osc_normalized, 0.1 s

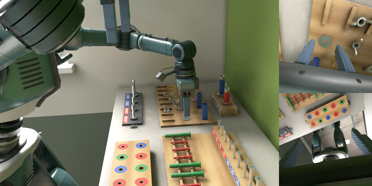R 349 -50 1229, 0 0 -100, 0 -100 0, 110. L 471 288 894, 1 0 -100, -17 98 0, 46. Base. Camera 512 -681 1333, -19 92 -36, 98 18 -7

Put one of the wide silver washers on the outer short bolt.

[0.000, 0.000, 0.000, 0.000, 0.000, 0.000, -1.00, 0.000, 0.000, -0.015, 0.000, 0.000, 0.000, 0.16, 0.000, 0.000, 0.000]
